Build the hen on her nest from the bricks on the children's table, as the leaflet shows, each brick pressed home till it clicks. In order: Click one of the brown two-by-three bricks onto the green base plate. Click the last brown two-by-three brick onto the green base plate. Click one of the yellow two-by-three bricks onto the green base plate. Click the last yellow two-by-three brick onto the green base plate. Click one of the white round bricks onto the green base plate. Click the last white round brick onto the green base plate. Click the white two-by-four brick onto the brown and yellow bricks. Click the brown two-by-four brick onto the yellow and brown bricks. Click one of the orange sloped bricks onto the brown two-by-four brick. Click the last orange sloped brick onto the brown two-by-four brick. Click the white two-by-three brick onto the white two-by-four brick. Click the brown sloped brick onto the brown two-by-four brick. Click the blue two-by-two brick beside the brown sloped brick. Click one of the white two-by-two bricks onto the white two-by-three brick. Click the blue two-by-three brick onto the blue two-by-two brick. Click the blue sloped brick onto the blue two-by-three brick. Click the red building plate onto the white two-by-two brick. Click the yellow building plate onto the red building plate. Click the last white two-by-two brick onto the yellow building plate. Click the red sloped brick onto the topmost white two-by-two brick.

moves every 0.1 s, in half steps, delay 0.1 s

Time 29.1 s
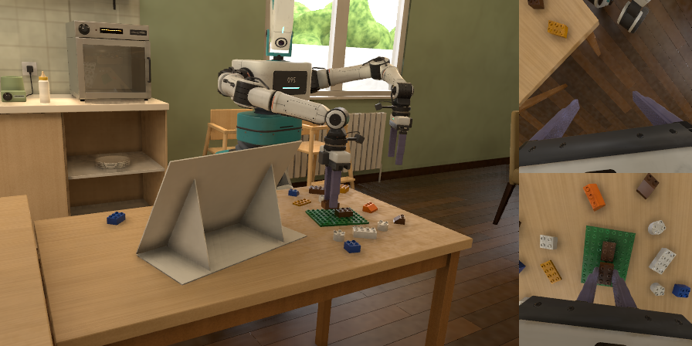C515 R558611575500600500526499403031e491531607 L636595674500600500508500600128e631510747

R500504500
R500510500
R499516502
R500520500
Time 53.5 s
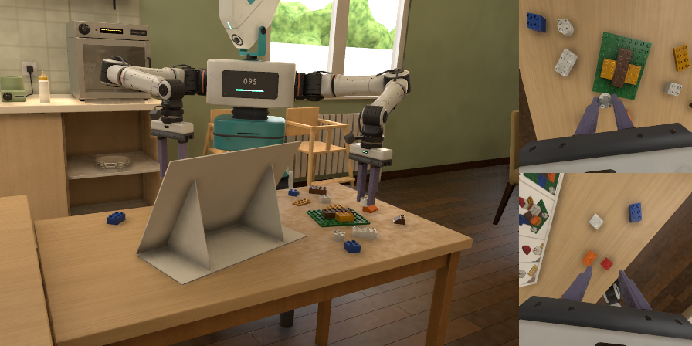C515 R436596578500600500415500552063e379520626 L583608580500600499451501587030e621520644

L472508558503538502500
L481512538502524501500
L491514520502512501500
L497510508
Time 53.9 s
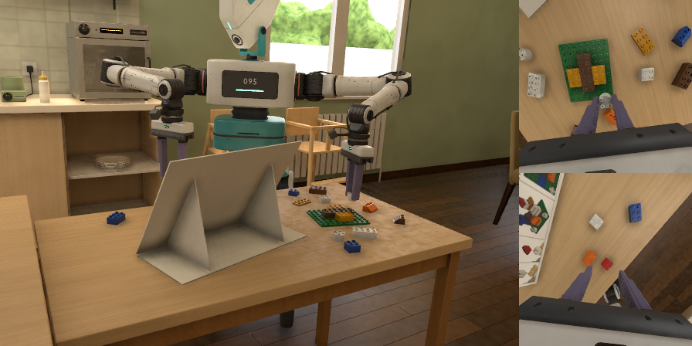C515 R436596578500600500415500552063e379520626 L578610591500600500474500597030e623522648

hold
hold
hold
L499504497
L499510497
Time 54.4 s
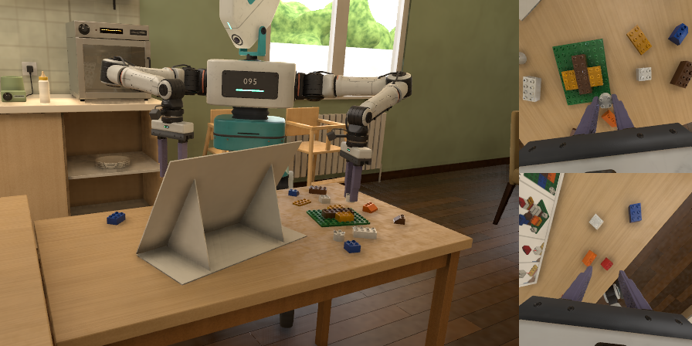C515 R436596578500600500415500552063e379520626 L578611592499600500475499597030e623522647

L500516500
L500520500498500499500
L500520500
L499518502
